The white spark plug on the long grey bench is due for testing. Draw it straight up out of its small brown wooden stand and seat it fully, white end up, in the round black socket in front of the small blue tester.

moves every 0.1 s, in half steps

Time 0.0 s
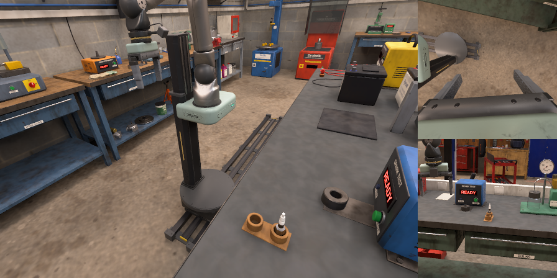C532 R447550424504600492472494404110e485471507

hold
R512502487496504498500
R530504469493508495494
R550506447488512493500
R564510429482518491494
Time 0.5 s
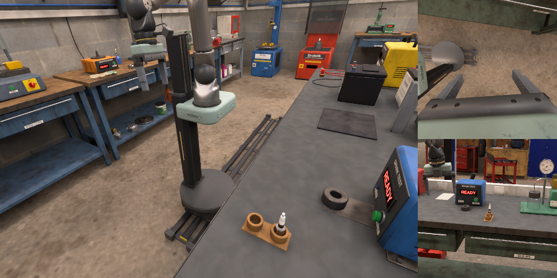C532 R455551416507599485464488407098e486471506

R574510420481520488500
R576510419482520486494
R576512419482522486500
R576512419482522486494
R575512418485522485500
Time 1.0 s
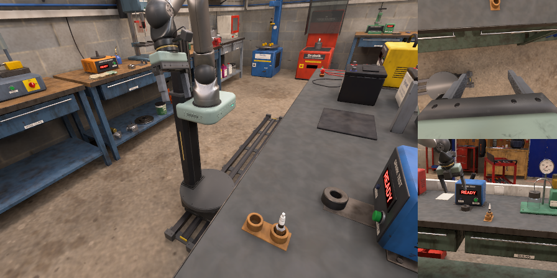C532 R476554393515593467444480420086e487473498

R575512418485524483494
R574514420488524482500
R574516420488524482494
R574518420490524483500
R574518420492524482494e510522444
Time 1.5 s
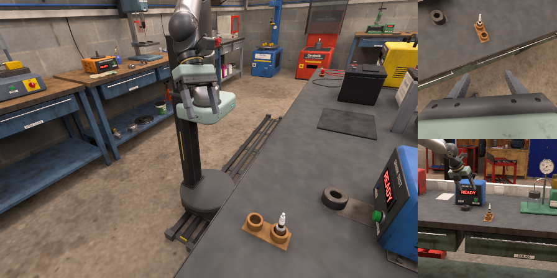C532 R497558371521586454424484437068e491477485

R572520419494524482500
R569524420496526483494
R573526422499526482500
R570528423501526481494
R568532424501520487500
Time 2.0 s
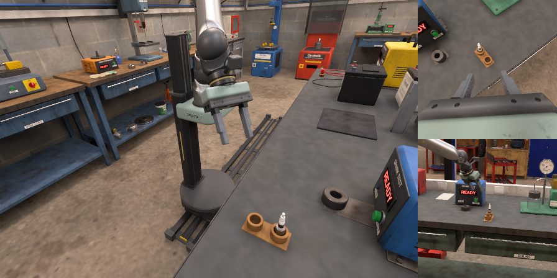C532 R517566350523582448409498458056e498486467

R567536426500510494494
R565542427
R560550427
R554554438498500499500
R540554449
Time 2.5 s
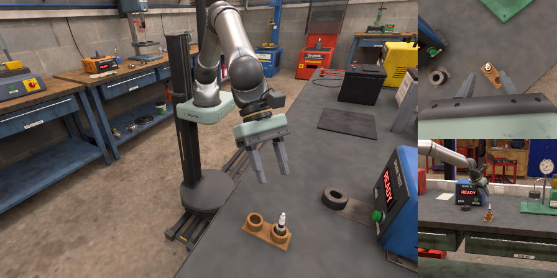C532 R534579331523582448408500460050e509504449

R523546464
R514538477
R505524489
R502510496
hold
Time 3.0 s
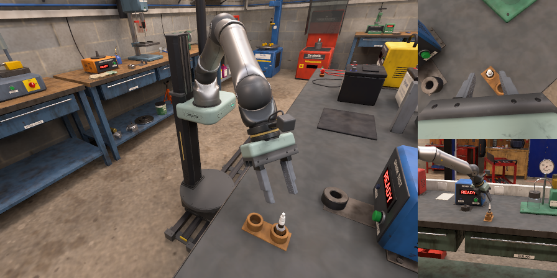C532 R537586326523582447408500460050e512512443

R500498500
hold
R500512494e494508493
R501530487e494522482
R501546481
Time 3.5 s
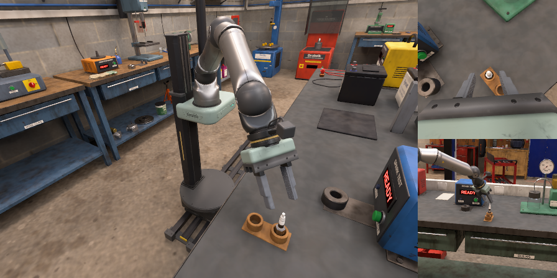C532 R537589325523582447408500460050e511514442

R506556481500500500490
R506552481
R505544483500500500490
R503532488
R502520494
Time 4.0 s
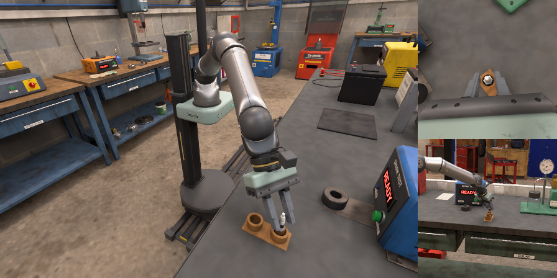C532 R538602320523582447408500460030e512525436

R501510498
hold
hold
R500500500500500500470
hold
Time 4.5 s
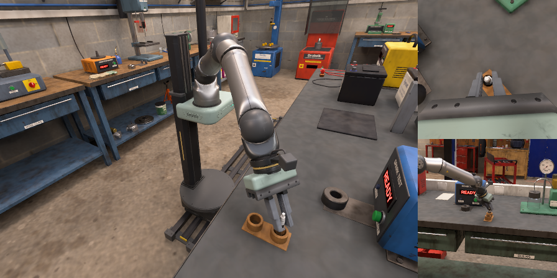C532 R538603320523582447408500460011e512526436

hold
hold
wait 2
R500490500
R500478500
R500462500
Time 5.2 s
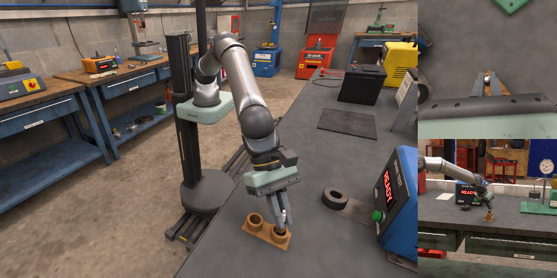C532 R538600320523582447408500460010e512525436

R506452502500498500500
R524452514500494500500
R548458526500490500500
R572470540500488500500
R588482549500486500500
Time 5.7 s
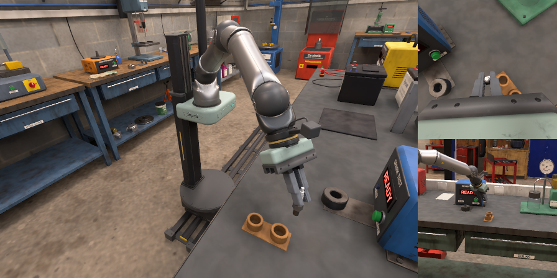C532 R548589326527582449411500454010e515517441

R595490552500486500500
R594496551500486500500
R593500553500484500500
R591506552502484501500e527490520
R578514543502488501500e523498514
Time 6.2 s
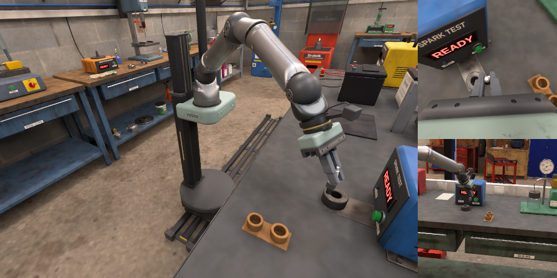C532 R576589342534582454419500441010e525512448

R560520533500492500500
R538524522
R520524510
R506516502
hold
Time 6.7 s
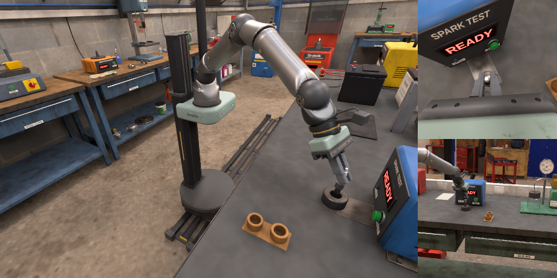C532 R584594346535582455421500439010e529513449

hold
R498508499
R497518501
R499524502
R500524500
